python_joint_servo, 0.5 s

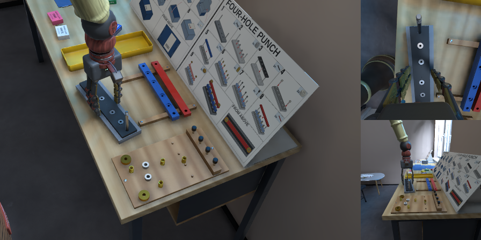R joints -33 51 36 70 0 23 -62, 537 330 33, 0 0 -100, 99 10 0, 60. Torso joints 404. Camera 264 -408 869, 39 52 -76, 85 -51 9
arm.servo_j([-0.577, 0.886, 0.630, 1.223, -0.005, 0.395, -1.090])
arm.gripper.move(0.060)
torso.move(0.404)

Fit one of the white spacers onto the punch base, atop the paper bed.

arm.servo_j([-0.561, 0.768, 0.635, 1.308, 0.006, 0.423, -1.112])
arm.gripper.move(0.027)
